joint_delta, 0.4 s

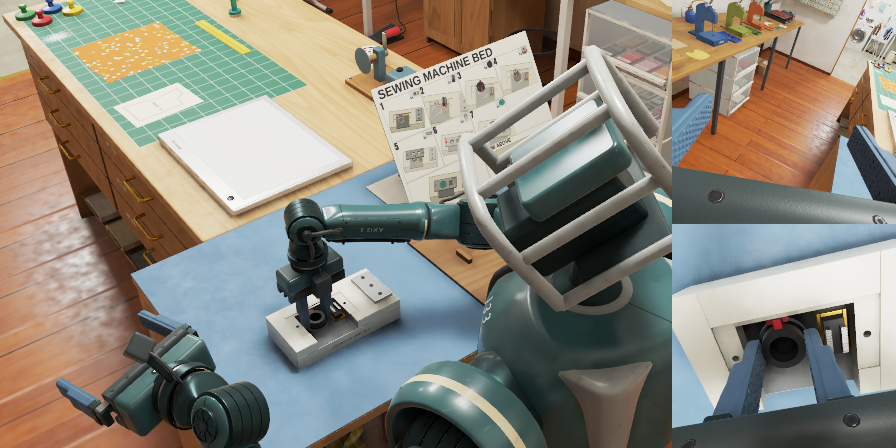R joints 68 8 -64 67 -119 101 66, 536 -28 52, 0 0 -100, -24 -97 0, 33. L joints -4 63 55 138 -117 74 32, 398 415 404, 99 5 -17, 6 -100 7, 110. Torso joints 406. Base. Camera -286 704 1082, 57 -56 -60, -74 -67 -8

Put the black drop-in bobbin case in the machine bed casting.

R498500499499499498499515 B500500500
